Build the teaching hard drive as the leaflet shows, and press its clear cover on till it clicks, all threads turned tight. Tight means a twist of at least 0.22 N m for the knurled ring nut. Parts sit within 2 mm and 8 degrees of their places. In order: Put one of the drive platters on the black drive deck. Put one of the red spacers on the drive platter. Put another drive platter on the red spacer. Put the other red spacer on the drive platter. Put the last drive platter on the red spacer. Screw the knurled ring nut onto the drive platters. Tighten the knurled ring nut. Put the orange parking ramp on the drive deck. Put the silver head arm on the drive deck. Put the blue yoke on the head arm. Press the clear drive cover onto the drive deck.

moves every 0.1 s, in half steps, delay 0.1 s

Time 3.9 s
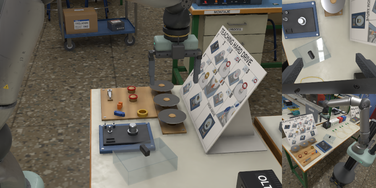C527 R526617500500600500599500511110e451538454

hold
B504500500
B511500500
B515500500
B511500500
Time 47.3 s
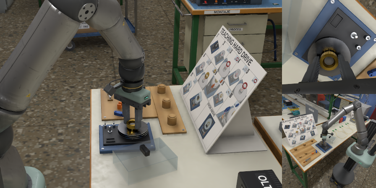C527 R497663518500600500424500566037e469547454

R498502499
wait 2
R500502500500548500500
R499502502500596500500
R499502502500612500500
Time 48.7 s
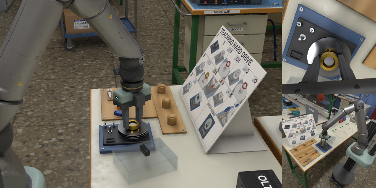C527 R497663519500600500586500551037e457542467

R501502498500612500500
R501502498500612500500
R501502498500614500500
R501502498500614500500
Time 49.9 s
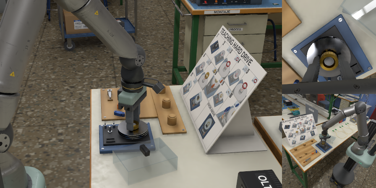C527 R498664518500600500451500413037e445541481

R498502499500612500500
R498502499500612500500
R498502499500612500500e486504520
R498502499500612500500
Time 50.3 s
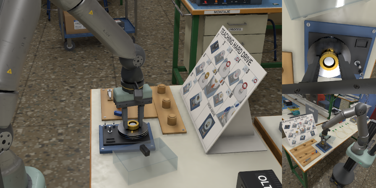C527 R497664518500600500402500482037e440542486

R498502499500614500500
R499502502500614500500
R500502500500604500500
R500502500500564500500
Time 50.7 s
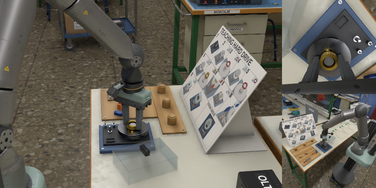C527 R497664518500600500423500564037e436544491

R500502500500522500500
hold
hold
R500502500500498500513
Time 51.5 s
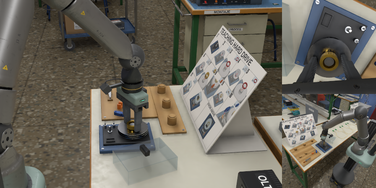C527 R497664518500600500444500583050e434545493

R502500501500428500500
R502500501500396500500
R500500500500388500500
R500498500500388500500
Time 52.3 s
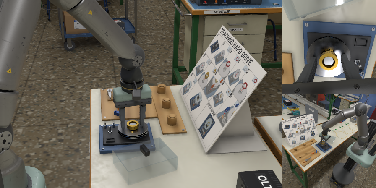C527 R497664518500600500407500464050e441542485

R500500500500388500500
R500500500499388502500
R500500500499388502500
R500500500500388500500
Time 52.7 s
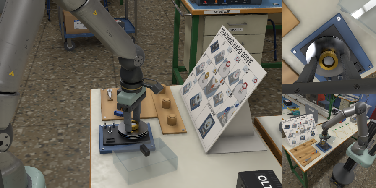C527 R497664518500600500468500405050e445541481

R500498500500386500500
R500500500500386500500e521500472
R500500500500388500500
R500500500500388500500
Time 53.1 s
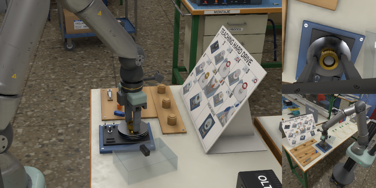C527 R497664518500600500552500415050e449541476

R500500500500388500500
R500500500500388500500
R500500500500388500500
R500500500500388500500
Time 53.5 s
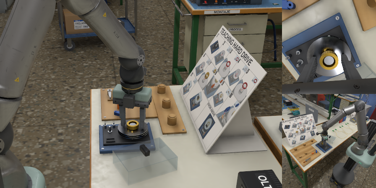C527 R497664518500600500599500485050e453541471

R500500500500388500500
R500500500500386500500
R500500500500388500500e526506475
R500500500500388500500
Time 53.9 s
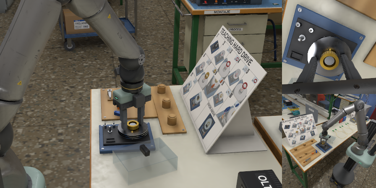C527 R497664518500600500575500566050e457542467

R500500500500388500500
R500500500500386500500
R500500500500388500500
R500500500500388500500
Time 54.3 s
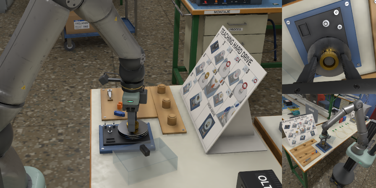C527 R497664518500600500497500600050e463544461

R500500500500388500500
R500500500500414500460
R500500500500458500460e514510485
R500500500500490500460
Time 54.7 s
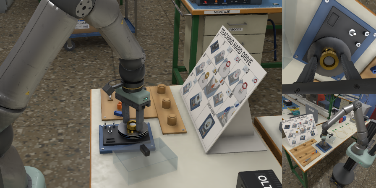C527 R497663518500600500427500569048e468546456

R500500500500500500490
R500500500500528500490
R500500500500574500490
R500500500500604500500
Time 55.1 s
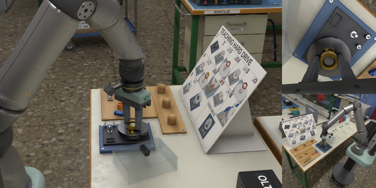C527 R497663518500600500430500571037e468547456

R500500500500612500500
R500500500500612500500
R500500500500612500500
R500500500500612500500
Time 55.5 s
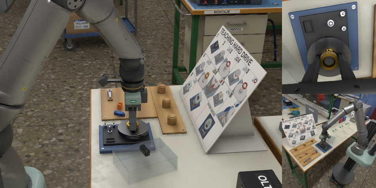C527 R497663518500600500506500600037e462544462

R501500498500612500500
R501500498500614500500
R501500498500614500500
R499500497498612499500
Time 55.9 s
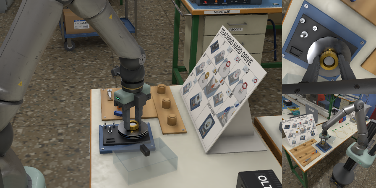C527 R497664519500600500580500560037e457542467

R499500497498612499500e485496517
R499500497498612499500
R499500497500612500500
R499500497500612500500
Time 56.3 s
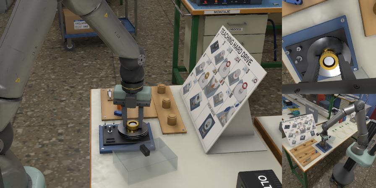C527 R497664519500600500597500477037e453541471

R499500497500612500500
R498500499499614502500
R498500499499614502500
R498500499500612500500
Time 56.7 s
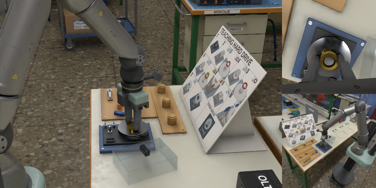C527 R497664518500600500545500411037e449541476

R498500499500612500500
R498500499500612500500
R498500499500612500500e487502516
R498500499500614500500
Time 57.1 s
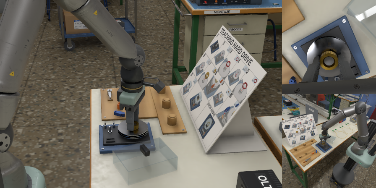C527 R497664518500600500461500408037e444541481

R498500499500612500500
R498500499500612500500
R498500499500614500500
R498500499500614500500
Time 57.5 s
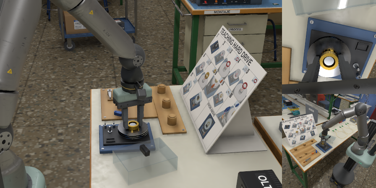C527 R497664518500600500404500471037e441542486

R500500500500612500500
R500500500500612500500
R500500500500612500500e482508522
R500500500500586500500
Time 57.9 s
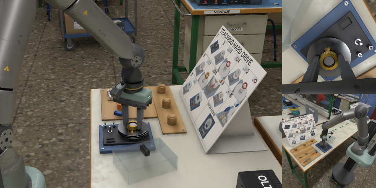C527 R497664518500600500416500555037e436544492

R500500500500540500500
R500500500500510500500
hold
hold
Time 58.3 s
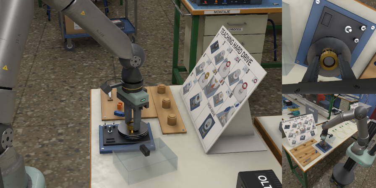C527 R497664518500600500444500583037e434545494

R500500500500500500513
hold
hold
hold
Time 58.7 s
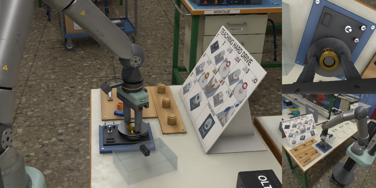C527 R497664518500600500444500583050e434545494

R500500500500474500500
R500500500500428500500
R501500498500398500500
R500500500500388500500
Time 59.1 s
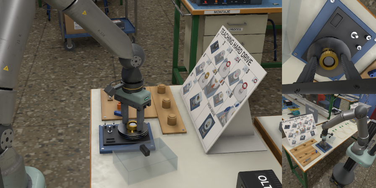C527 R497664518500600500418500557050e435544492

R500500500500386500500
R500500500500386500500
R500500500500388500500
R500500500500388500500
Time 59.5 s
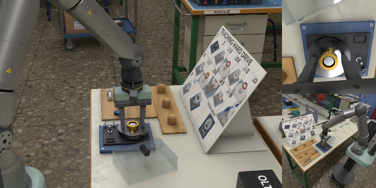C527 R497664518500600500404500474050e440542487

R500500500500388500500
R500500500499388502500
R500500500499388502500e523498473
R500500500500388500500
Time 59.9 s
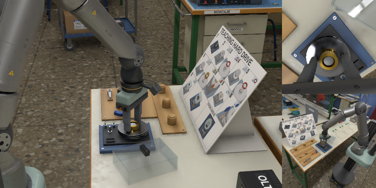C527 R497664518500600500458500409050e444542482

R500500500500388500500
R500500500500388500500
R500500500500388500500
R500500500500388500500
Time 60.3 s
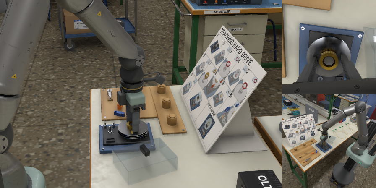C527 R497664518500600500542500409050e448541477

R500500500500386500500
R500500500499388502500
R500500500499388502500
R500500500500388500500e522502475
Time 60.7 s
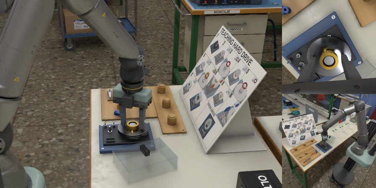C527 R497664518500600500597500474050e452541473

R500500500500388500500
R500500500500388500500
R500500500500386500500
R498500499500386500500
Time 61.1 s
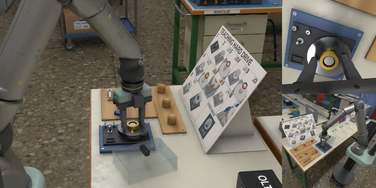C527 R497664518500600500582500557050e456542468

R500500500500388500500
R500500500500388500500
R500500500500388500500e529510470
R500502500500388500500
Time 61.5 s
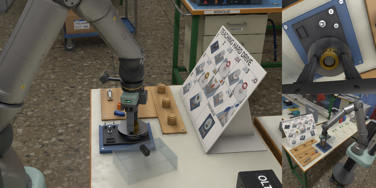C527 R497664518500600500508500600050e461543463

R503500499500388500500
R500500500500388500500
R500500500500414500460
R500500500499460502460
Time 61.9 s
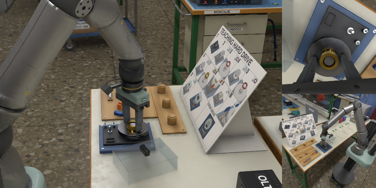C527 R497664518500600500431500573050e467546456

R500500500499490502461
R500500500502500501500
R500500500502528501500
R500500500500574500500
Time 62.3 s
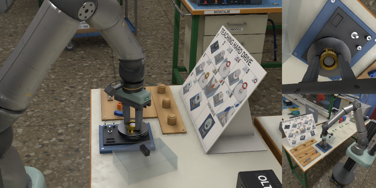C527 R497664518500600500426500567037e469547455

R500500500500604500500
R500500500500612500500
R500500500500612500500
R500500500500612500500
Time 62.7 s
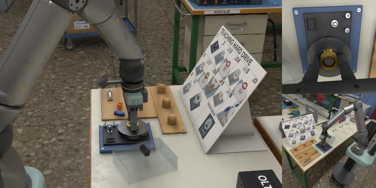C527 R497664518500600500495500600037e463544460

R500500500500612500500
R501500498500612500500
R501500498500612500500
R501500498500612500500e482496518
